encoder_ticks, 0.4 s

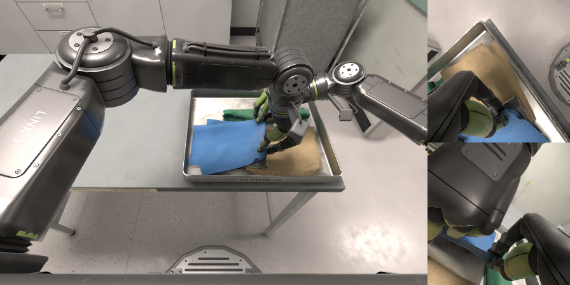R joints 63 51 -71 84 137 -59 -80, 486 -133 885, 2 48 -88, 1 88 48, 0, tips 15 35 125, 24 49 125, 7 51 127, -10 43 56, -22 42 51. L joints 93 -7 -98 79 96 -73 -5, 379 -133 882, 0 46 -89, 1 89 46, 0, tips 13 -36 125, 17 -51 126, 6 -50 126, -10 -43 56, -22 -42 51. Torso joints 367. Base. Head 0 55. Camera 95 -3 1325, 57 0 -82, 0 -100 0
2770,2623,1238,3009,3607,1381,1142,0,15,35,125,24,49,125,7,51,127,-10,43,56,-22,42,51,3110,1968,937,2951,3138,1218,1993,0,13,-36,125,17,-51,126,6,-50,126,-10,-43,56,-22,-42,51,367,0,0,2048,2048,2674

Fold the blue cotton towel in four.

2767,2621,1238,3005,3607,1381,1138,0,19,68,111,19,34,119,4,35,117,-10,44,56,-21,41,51,3104,1969,938,2953,3132,1217,1995,0,19,-68,110,19,-36,119,5,-35,117,-11,-43,56,-21,-41,52,370,0,0,2048,2048,2674
